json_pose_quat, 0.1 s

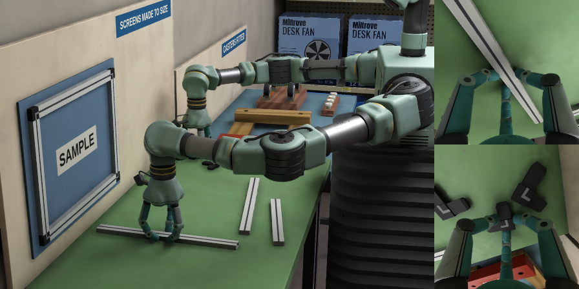R 636 -198 864, 0 0 -100, 44 -90 0, 25, tips 0 -21 146, 17 10 146, -18 10 146. L 601 392 864, 0 0 -100, -11 -99 0, 29, tips 0 25 146, 17 -12 145, -17 -12 145. Base. Camera 241 1811 1581, 15 -93 -32, -99 -16 0
{"right": {"position": [0.636, -0.198, 0.864], "rotation": [0.000, -0.974, -0.226, 0.001], "gripper": 0.025, "thumb": [0.000, -0.021, 0.146], "index": [0.017, 0.010, 0.146], "middle": [-0.018, 0.010, 0.146]}, "left": {"position": [0.601, 0.392, 0.864], "rotation": [0.002, -0.998, 0.055, 0.000], "gripper": 0.029, "thumb": [0.000, 0.025, 0.146], "index": [0.017, -0.012, 0.145], "middle": [-0.017, -0.012, 0.145]}, "base": [0.000, 0.000, 0.000]}

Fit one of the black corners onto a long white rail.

{"right": {"position": [0.637, -0.199, 0.879], "rotation": [-0.002, -0.974, -0.226, 0.000], "gripper": 0.011, "thumb": [0.000, -0.015, 0.143], "index": [0.009, 0.005, 0.142], "middle": [-0.010, 0.005, 0.142]}, "left": {"position": [0.602, 0.392, 0.879], "rotation": [0.003, -0.998, 0.055, 0.000], "gripper": 0.014, "thumb": [0.000, 0.016, 0.143], "index": [0.015, -0.006, 0.143], "middle": [-0.015, -0.006, 0.143]}}
